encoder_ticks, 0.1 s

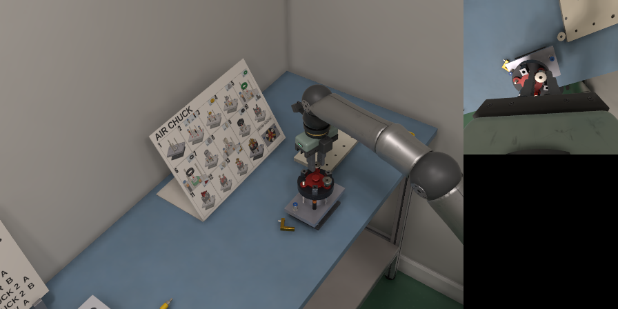R joints -26 41 -27 62 18 81 -3, 655 125 152, 0 0 -100, 8 -100 0, 23. Torso joints 435. Base. Camera -197 790 1256, 65 -31 -70, -51 -85 -9
1756,2514,1740,2757,2250,2965,2012,23,435,0,0,2048

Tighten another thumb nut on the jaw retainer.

1729,2524,1688,2757,2283,2971,2284,13,435,0,0,2048
